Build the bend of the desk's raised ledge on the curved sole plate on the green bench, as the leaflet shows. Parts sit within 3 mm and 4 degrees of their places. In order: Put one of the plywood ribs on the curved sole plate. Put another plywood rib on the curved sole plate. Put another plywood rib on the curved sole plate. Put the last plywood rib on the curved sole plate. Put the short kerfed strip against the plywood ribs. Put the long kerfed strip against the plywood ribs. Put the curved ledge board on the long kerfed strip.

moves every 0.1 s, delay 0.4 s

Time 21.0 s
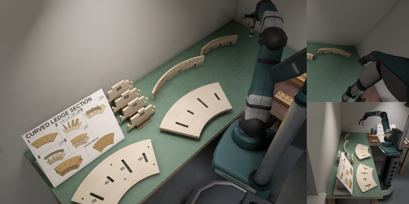C548 R631740596500600500521500598096t515488623i521606624m504606625e611672482

hold
Rt507504501i500503499m500501500
Rt537527501i501509496m500509499
Rt558557487i503525486m500522495
Rt549581466i505530479m500538482
Rt509587453i504527478m500535479
Rt486561464i503516485m500519487
Rt480532479i501506494m500507494
Rt489510495i499500500m500499501
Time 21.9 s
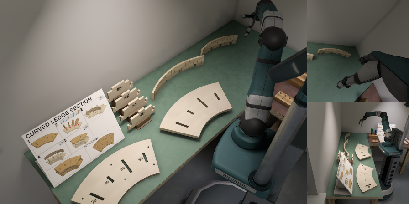C548 R631740596500600500521500598089t553513623i522615620m504617624e611672482

Rt495494505i493474520m500478513
Rt493479512i491441528m500425515
Rt483465511i493421520m502401479
Rt471457501i497439506m502426457
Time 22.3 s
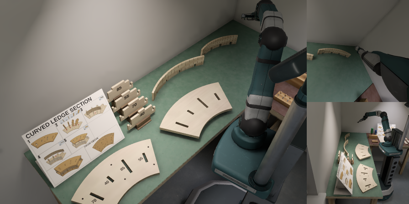C548 R631740596500600500521500598030t561601575i526641601m504650605e611672482

Rt472464494m502469461
Rt481476495i500489498
Rt492490497i500495499m501498493
Rt497496499i501495499m500497495
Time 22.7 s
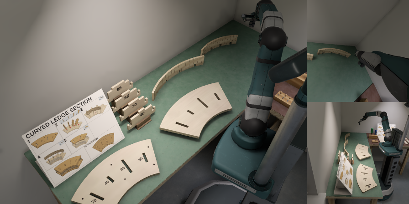C548 R631740596500600500521500598000t547576588i516573629m504557606e611672482

Rt506497499i503507502m500494495
Ri503507502m499493496
Rt506499499i503503501m500495497
Rt506500499i503499500
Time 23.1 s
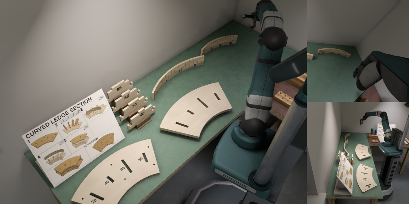C548 R631740596500600500521500598000t524546582i516553626m506543579e611672482

Rt506500499
Rt506500499
Rt506500498i501500500
Rt506500498
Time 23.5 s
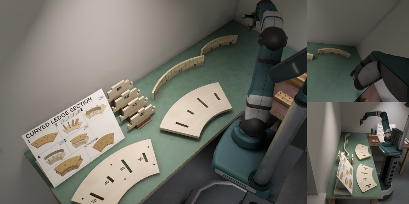C548 R631740596500600500521500598000t530544581i520558627m505536573e611672482

Rt506501498
Rt506501498i500501500
Rt505501497
Rt505501497i500503500
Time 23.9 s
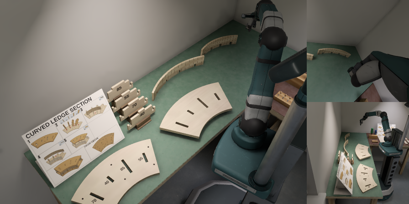C548 R631740596500600500521500598000t537544580i522556627m506536572e611672482

Rt505501497i500506501
Rt505501497i500508502
Rt505501496i501506501
Rt504502496i501502500
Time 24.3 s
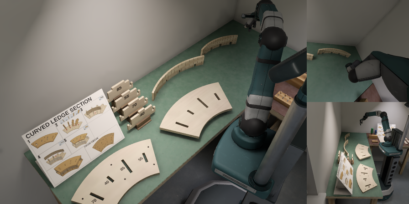C548 R631740596500600500521500598000t546545576i522554627m506536572e611672482

Rt504502496
Ri501502501
hold
Ri500503501
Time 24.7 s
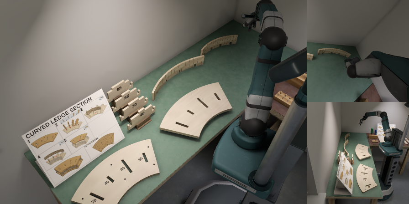C548 R631740596500600500521500598000t551546573i522558628m506536572e611672482

Ri499498499
hold
Ri500501500
Ri501506501
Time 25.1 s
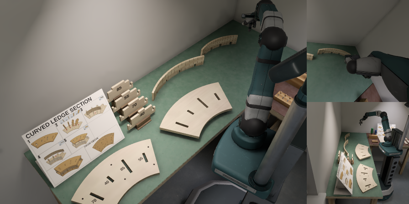C548 R631740596500600500521500598000t555548569i523558628m506536572e611672482

hold
Ri500507502
Ri500508502
Ri501504501
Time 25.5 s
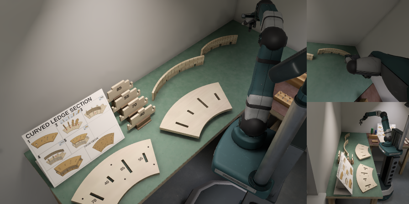C548 R631740596500600500521500598000t555548569i522553626m506536572e611672482

Ri501500500
Ri500497499
Ri500497499
Ri500496499
Ri499495498
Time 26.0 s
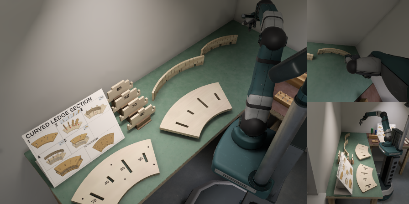C548 R631740596500600500521500598000t555548569i522559628m506536572e611672482

Ri499496498
hold
Ri500496498
Ri500495497
Ri499495497
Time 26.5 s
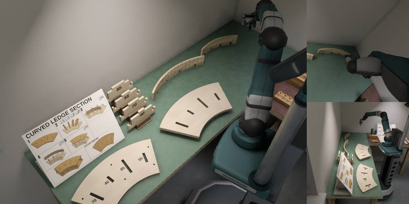C548 R631740596500600500521500598000t555548569i521551625m506536572e611672482

Ri499496497
R497501498i499496497
R492503495499501502500i500496497
R482507488498502504500i500496496
R470512481498503506500i500497496
R460516474497504508500i499497496
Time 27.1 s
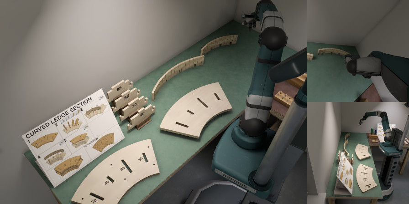C548 R631740596500600500521500598000t555548569i520545621m506536572e610672482

R451519469496505509500i499496496
R447522466494505510500i499496495
R445523465493506510500i499497495
R445523465493506510500i500498496
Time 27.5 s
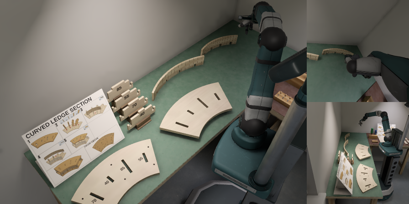C548 R622744590494600498524503597000t555548569i520539616m506536572e607669477

R444523466493506510500i500498495
R444523466492506509500i500498495
R443524466492507509500i500498495
R444524465492507509500i500498495
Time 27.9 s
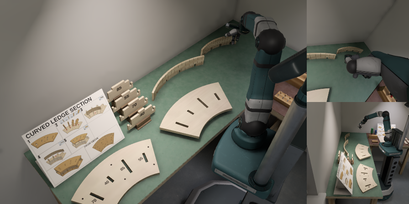C548 R604752578482598492529513595000t555548569i519535610m506536572e604666471

R443523465491507508500i500498495
R443522465491507507500i500498495
R443523465490508506500i500499495
R443523464490508505500i500499495
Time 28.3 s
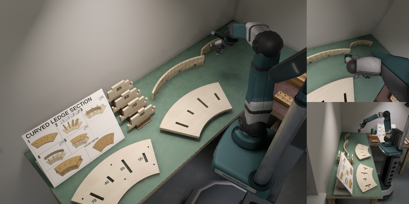C548 R578763562466593484536528589000t555548569i519532603m506536572e599665466

R442523464490508505500i500500495
R442522463491508504500i500500495
R442522463491508503500i500500495
R442521463491508501500i500500495
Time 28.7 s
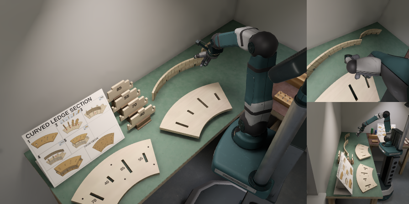C548 R556772548456587477542543580000t555548569i519530596m506536572e593665466

R442521464491508500500i500500495
R442521463492509499500i500501495
R442521463492509498500i500501495
R442520463493508497500i500501495
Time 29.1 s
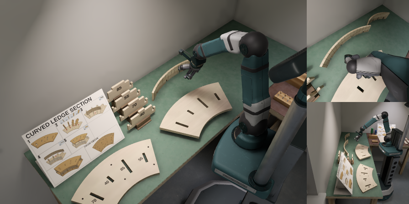C548 R536780535449582472547553570000t555548569i519530590m506536572e587667468

R442520463494508497500i500501495
R446519465495508497500i500502495
R451517468496507496500i501502496
R459515474497506497500i501502496
